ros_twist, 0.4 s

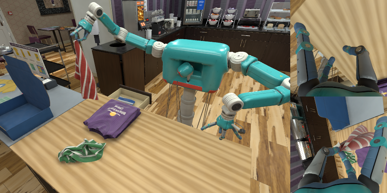R 451 -655 1369, 55 -41 -72, -21 77 -60, 1, tips 0 -5 122, 96 0 108, 0 9 122, -96 0 109. L 422 293 959, 0 0 -100, 98 19 0, 33, tips 0 23 123, 91 0 113, 0 -23 123, -96 0 108. Base. Camera 1112 249 1590, -71 -44 -55, -51 86 -2

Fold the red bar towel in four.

right_twist: {linear: {x: 0.018, y: 0.023, z: 0.033}, angular: {x: -0.06, y: -0.02, z: 0.06}}
right_gripper: {position: 0.000}
right_thumb: {thumb_x: 0.000, thumb_y: 0.000, thumb_z: 0.000}
right_index: {index_x: 0.000, index_y: 0.000, index_z: 0.000}
right_middle: {middle_x: 0.000, middle_y: 0.000, middle_z: 0.000}
right_ring: {ring_x: 0.000, ring_y: 0.000, ring_z: 0.000}
left_twist: {linear: {x: 0.001, y: 0.000, z: 0.000}, angular: {x: 0.00, y: 0.00, z: 0.00}}
left_gripper: {position: 0.032}
left_thumb: {thumb_x: 0.000, thumb_y: 0.000, thumb_z: 0.000}
left_index: {index_x: 0.000, index_y: 0.000, index_z: 0.000}
left_middle: {middle_x: 0.000, middle_y: 0.000, middle_z: 0.000}
left_ring: {ring_x: 0.000, ring_y: 0.000, ring_z: 0.000}
cmd_vel: {linear: {x: 0.000, y: 0.000}, angular: {z: 0.000}}
